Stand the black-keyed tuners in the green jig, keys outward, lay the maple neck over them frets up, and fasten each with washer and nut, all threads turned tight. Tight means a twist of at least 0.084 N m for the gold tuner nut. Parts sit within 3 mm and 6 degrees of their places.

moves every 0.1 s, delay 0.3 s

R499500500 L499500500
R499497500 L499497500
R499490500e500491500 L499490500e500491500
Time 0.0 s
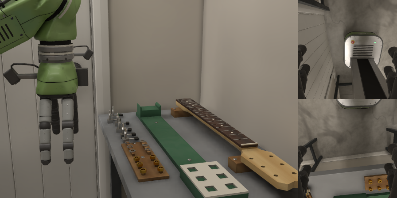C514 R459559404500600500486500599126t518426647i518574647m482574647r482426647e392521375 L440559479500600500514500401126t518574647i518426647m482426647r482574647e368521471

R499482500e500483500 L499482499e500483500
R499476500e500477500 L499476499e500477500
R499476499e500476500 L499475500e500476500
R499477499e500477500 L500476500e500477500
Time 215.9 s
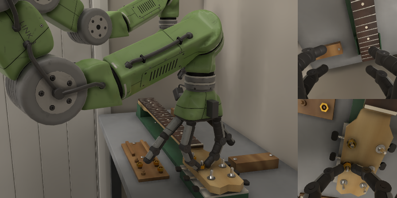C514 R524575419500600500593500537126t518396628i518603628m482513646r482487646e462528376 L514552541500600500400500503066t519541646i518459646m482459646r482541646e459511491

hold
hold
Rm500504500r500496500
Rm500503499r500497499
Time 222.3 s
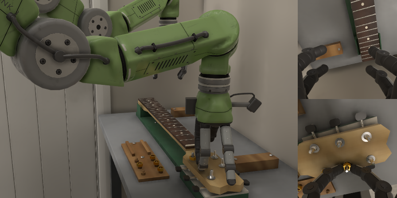C514 R530575415500600500490500400126t518396628i518603628m482512644r482486645e463515376 L514552541500600500400500503066t519541646i518459646m482459646r482541646e459511491

R493500495499557500500
R492500497499557500500
R491499498500557500500
R491499500500557500500
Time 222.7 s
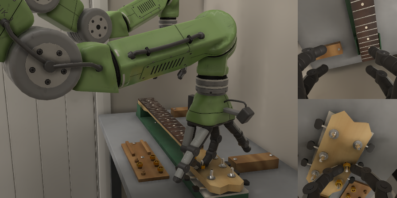C514 R528575411500600500418500443126t518396628i518603628m482511644r482486645e460518374 L514552541500600500400500503066t519541646i518459646m482459646r482541646e459511491

R492500502500557500500
R493500503500557500500
R494500504500557500500
R495500506500557500500
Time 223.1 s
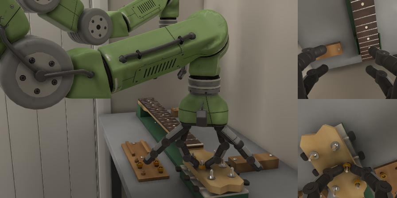C514 R524575411500600500403500526126t518396628i518603628m482511644r482486645e458521373 L514552541500600500400500503066t519541646i518459646m482459646r482541646e459511491

R496500506501557500500
R499499506501557500500
R500499507500557500500
R501500507500557500500
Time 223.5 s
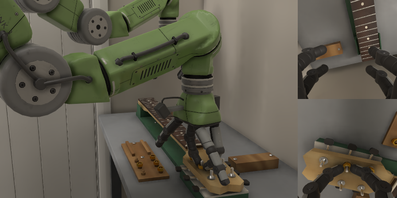C514 R522575413500600499458501591126t518396628i518603628m482512644r482486645e457524373 L514552541500600500400500503066t519541646i518459646m482459646r482541646e459511491

R503500506501557500500
R505500504501557500500
R506499503500557500500
R506499502500557500500
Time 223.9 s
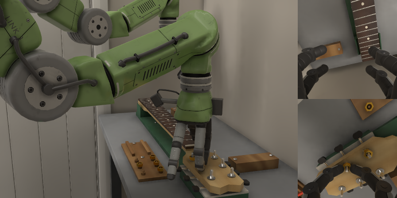C514 R522575417500600499542500591126t518396628i518603628m482512644r482486645e459526374 L514552541500600500400500503066t519541646i518459646m482459646r482541646e459511491

R506500501500553500500
R504500500500533500500
hold
hold
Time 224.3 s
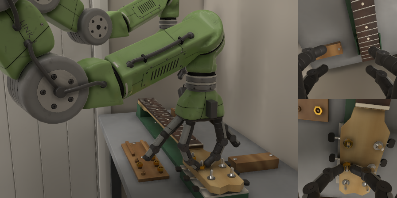C514 R525575419500600500597500526126t518396628i518603628m482511644r482486645e462527377 L514552541500600500400500503066t519541646i518459646m482459646r482541646e459511491

hold
R499499499501500500500m500503499r500497499
hold
Rm500503499r500497499
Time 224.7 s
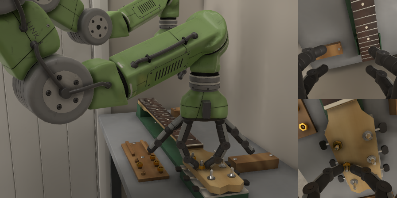C514 R526575419500600499600500497126t518396628i518603628m482511644r482486645e463528377 L514552541500600500400500503066t519541646i518459646m482459646r482541646e458511491

R499500499m500504499r500495500
Rm500506502r500497502
Rm500502502r500500502
Rm500499501r500502501
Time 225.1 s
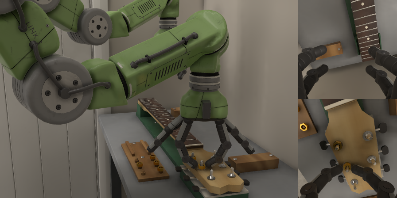C514 R526575419500600500600500497126t518396628i518603628m482514643r482483644e463528377 L514552541500600500400500503066t519541646i518459646m482459646r482541646e458511491

Rm500499501r500501501
Rm500500501
hold
Rm500501501
Rm500500501
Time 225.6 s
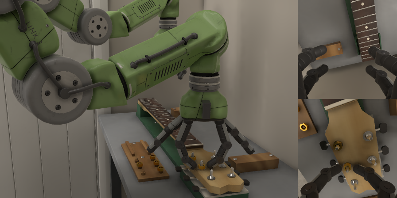C514 R526575419500600500600500497126t518396628i518603628m482517645r482482646e463528377 L514552541500600500400500503066t519541646i518459646m482459646r482541646e458511491

R499499499500498500500m500499501
R497498499500489500500m500499501
R495496498500477500500m500500501
R494496497500462500500m500501500
R493498497500452500500
R492500496500447500500m500501500
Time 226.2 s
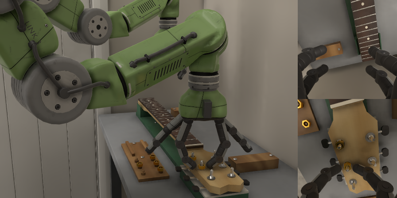C514 R525574419500600500600500509126t518396628i518603628m482516646r482482646e463528377 L514552541500600500400500503066t519541646i518459646m482459646r482541646e459511491

R493500494500446500500m500501500
R495500493500446500500
R496500492500446500500
R498500491500447500500
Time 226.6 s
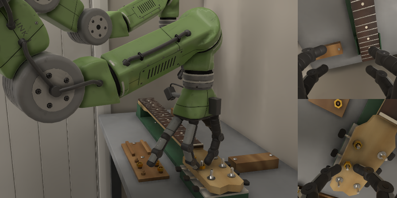C514 R523574418500600500568500573126t518396628i518603628m482517646r482482646e461527375 L514552541500600500400500503066t519541646i518459646m482459646r482541646e459511491

R499499491500447500500e497492497
R501499491500446500500
R502500492500446500500
R504500493500447500500
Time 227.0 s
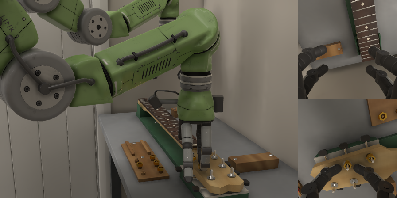C514 R522574415500600500503500600126t518396628i518603628m482518646r482482646e458525373 L514552541500600500400500503066t519541646i518459646m482459646r482541646e459511491

R505499494500447500500
R506499495500446500500
R506500496500446500500
R507500498500446500500
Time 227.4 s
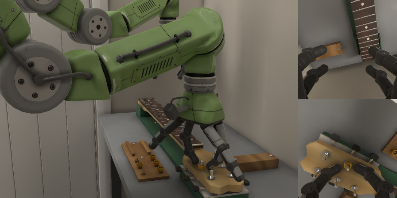C514 R523574412500600500422500563126t518396628i518603628m482518646r482482646e457522373 L514552541500600500400500503066t519541646i518459646m482459646r482541646e459511491

R507499500500447499500
R507499501500447499500
R506499503500446500500
R505499504500446500500
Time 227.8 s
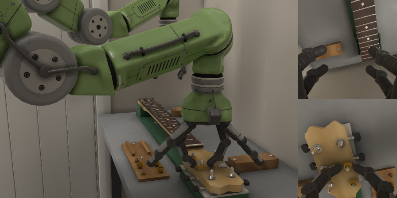C514 R527574411499600500401499485126t518396628i518603628m482518646r482482646e459520373 L514552541500600500400500503066t519541646i518459646m482459646r482541646e459511491

R504500504501450500500
R502502503501469500500
R500503500
R499502499500499499500
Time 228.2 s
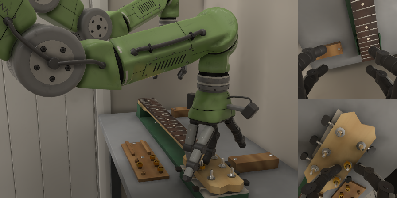C514 R529574413500600500443499418126t518396628i518603628m482518646r482482646e462517375 L514552541500600500400500503066t519541646i518459646m482459646r482541646e459511491

hold
Rr500501501
Rm500501501
Rm500496501
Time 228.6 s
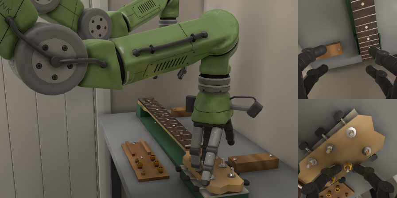C514 R530575413500600500459500409126t518396628i518603628m482518646r482482646e463517375 L514552541500600500400500503066t519541646i518459646m482459646r482541646e459511491

Rm500492497r500502500
Rm500492497r500508497
hold
Rr500505498
Rm500495498r500504499
Rm500494498
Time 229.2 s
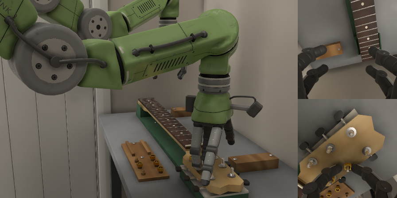C514 R530575413500600500458500409126t518396628i518603628m482514646r482483647e462517375 L514552541500600500400500503066t519541646i518459646m482459646r482541646e459511491

hold
Rm500494498
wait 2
R499500498500508500500
R498500497500517500500
R497500496500527500500
R496500495500535500500
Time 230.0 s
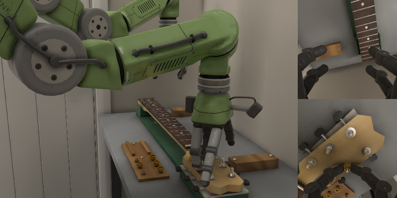C514 R530575413500600500458500409126t518396628i518603628m482512645r482487646e462517375 L514552541500600500400500503066t519541646i518459646m482459646r482541646e459511491

R494500495500543500500
R493500496500549500500
R492500497500552500500
R492500498500552500500
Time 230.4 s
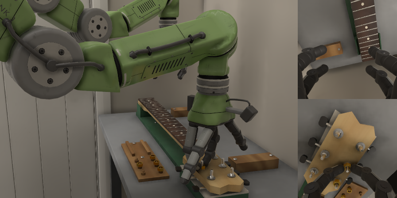C514 R529575412500600500427500432126t518396628i518603628m482512645r482487646e461518375 L514552541500600500400500503066t519541646i518459646m482459646r482541646e459511491

R492500500500552500500
R492500502500552500500
R493500503500552500500
R494500503500552501500
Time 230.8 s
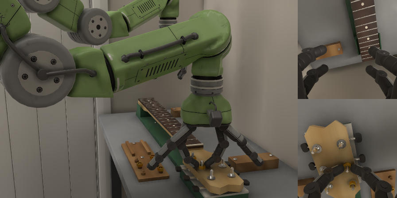C514 R526575411500600500400500502126t518396628i518603628m482512645r482487646e458521373 L514552541500600500400500503066t519541646i518459646m482459646r482541646e459511491

R495500505500552501500
R496500506500552500500
R497500506500552500500
R498500506500552500500
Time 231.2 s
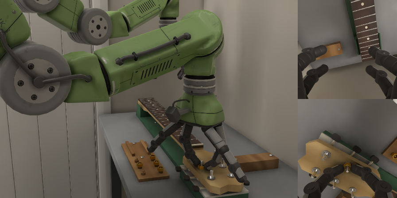C514 R523575412500600500431500573126t518396628i518603628m482512645r482487646e457523373 L514552541500600500400500503066t519541646i518459646m482459646r482541646e459511491

R500500506500552500500
R501500506500548500500
R501500503501530500500
hold
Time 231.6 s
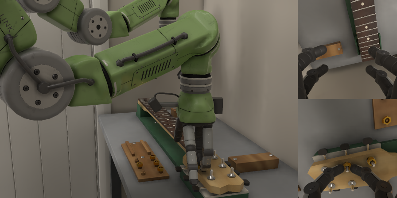C514 R522575415500600500504500600126t518396628i518603628m482512645r482487646e458525373 L514552541500600500400500503066t519541646i518459646m482459646r482541646e459511491

hold
R499500498500500500500
hold
R499500499m500503499r500496499
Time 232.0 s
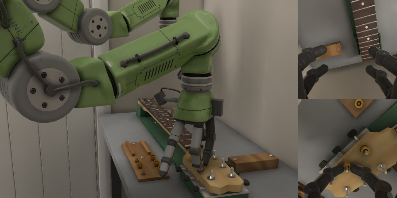C514 R522575417500600500548500588126t518396628i518603628m482512645r482487646e459526374 L514552541500600500400500503066t519541646i518459646m482459646r482541646e459511491

hold
Rm500503499
Rm500504500r500496501
Rm500504501r500498501
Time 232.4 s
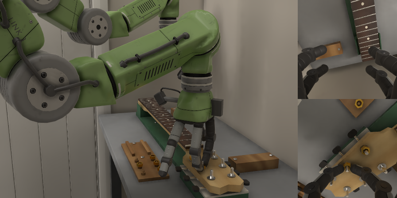C514 R522575417500600500548500588126t518396628i518603628m482512645r482486646e459526374 L514552541500600500400500503066t519541646i518459646m482459646r482541646e459511491

Rm500502502
Rr500501501
Rm500500501r500502501
Rr500503501
hold
Rr500502501
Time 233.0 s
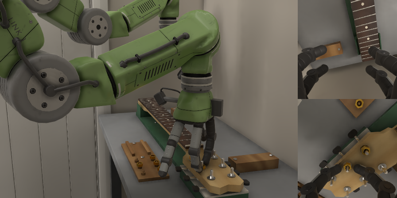C514 R522575417500600500548500588126t518397628i518603628m482518646r482482646e459526374 L514552541500600500400500503066t519541646i518459646m482459646r482541646e459511491

Rr500501500
Rr500499500
Rr500498500
R499498499r500497500
R499494499r500496500
R497488501500498500500r500498500
R493483503500494500500m500500501r500501500
R479483511500484500500
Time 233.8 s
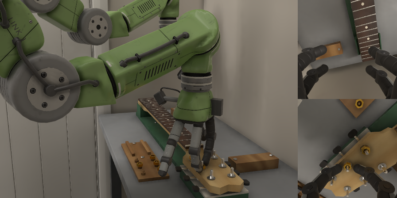C514 R522574417500600500548500588126t518396628i518603628m482518646r482482646e459526374 L514552541500600500400500503066t519541646i518459646m482459646r482541646e459511491

R465485519500473500500e488491495
R457491525500466500500
R455497526500463501500
R455503526501462501500
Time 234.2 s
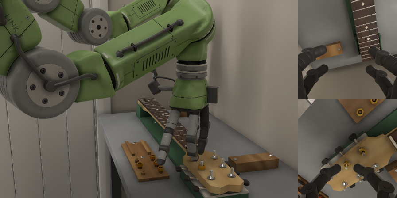C514 R518568420500600500537500593126t518396628i518603628m482518646r482481646e458525374 L514552541500600500400500503066t519541646i518459646m482459646r482541646e459511491

R459510525501465501500
R471520518500475501500
R483527510501485501500
R492524504501493501500
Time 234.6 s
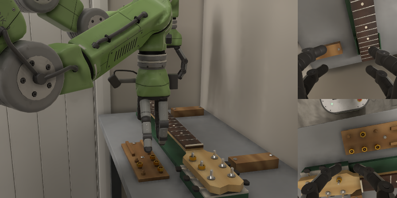C514 R499567431501600499483501599126t518396628i518603628m482518647r482482646e453522371 L514552541500600500400500503066t519541646i518459646m482459646r482541646e459511491

R497516501
R499508499
hold
hold
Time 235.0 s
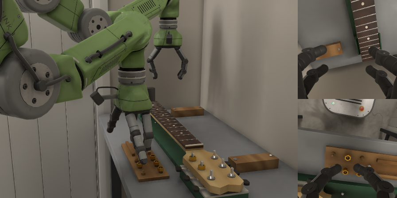C514 R490576437500600499458501591126t518396628i518603628m482518647r482482646e452525371 L514552541500600500400500503066t519541646i518459646m482459646r482541646e459511491

hold
R500505498
R500511498
R500512499
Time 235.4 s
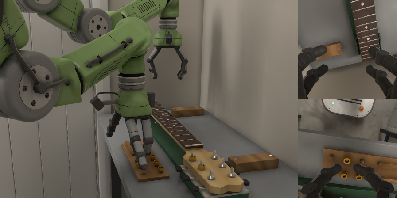C514 R490578437500600500458500591126t518396628i518603628m482518647r482482646e452525370 L514552541500600500400500503066t519541646i518459646m482459646r482541646e459511491

R500511499
R500508499
R499505499
R499502499
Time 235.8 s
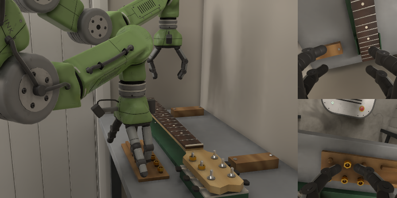C514 R490582437499600499458500591126t518396628i518603628m482518647r482482646e452526370 L514552541500600500400500503066t519541646i518459646m482459646r482541646e459511491

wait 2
Rm500495499r500508497
Rm500492497
Rm500492497r500508497
Rm500492497r500508497
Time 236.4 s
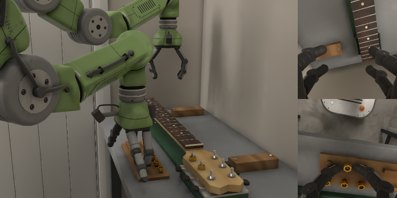C514 R490585437500600500458500591126t518396628i518603628m482518647r482482646e452527370 L514552541500600500400500503066t519541646i518459646m482459646r482541646e459511491

Rm500492497
hold
hold
hold
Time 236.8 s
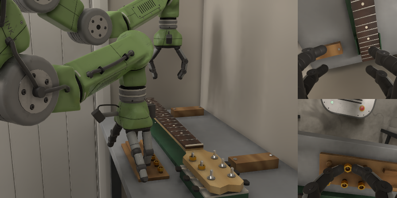C514 R490585437500600500458500591126t518396628i518603628m482513645r482487644e452527370 L514552541500600500400500503066t519541646i518459646m482459646r482541646e459511491

hold
R499498499
R499496499
R499493499
R499490499
R500483498
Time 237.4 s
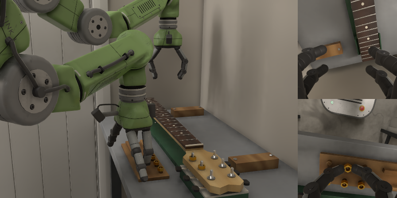C514 R490585437500600500458500591126t518396628i518603628m482513645r482488644e452527370 L514552541500600500400500503066t519541646i518459646m482459646r482541646e459511491

R501477496500496500500
R509475489500479500500
R518476480500460500500
R524483475500450500500
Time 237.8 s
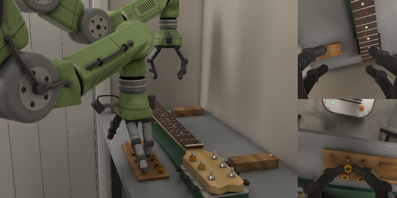C514 R490579436500600500457500590126t518396628i518603628m482513645r482488644e452526370 L514552541500600500400500503066t519541646i518459646m482459646r482541646e459511491

R526491474500447500500
R527497475500446500500
R528499477500445499500e502488502
R528500479500445499500
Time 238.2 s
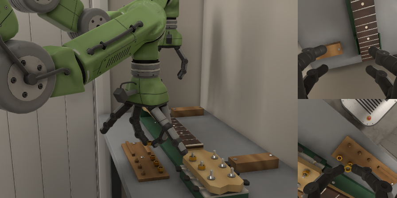C514 R499570428499600501413499549126t518396628i518603628m482513645r482488644e451522369 L514552541500600500400500503066t519541646i518459646m482459646r482541646e459511491

R528500481500446499500
R527500483500445499500
R526500484500445499500
R525500485500446499500
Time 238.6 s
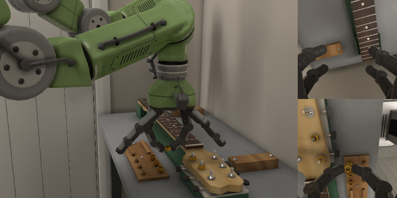C514 R511570419499600501405499469126t518396628i518603628m482513645r482488644e452517370 L514552541500600500400500503066t519541646i518459646m482459646r482541646e459511491

R523499486500446499500
R521499487500447499500
R518500488500450499500
R514501490500458499500
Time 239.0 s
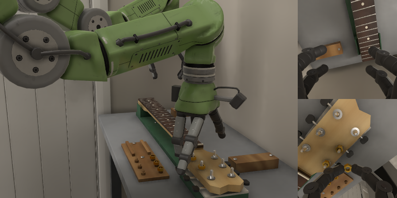C514 R523570412499600500459500409126t518396628i518603628m482513645r482488644e457514373 L514552541500600500400500503066t519541646i518459646m482459646r482541646e459511491

R511501492500467499500
R507501494500477499500
R503502496500486500500
R501501498500493500500
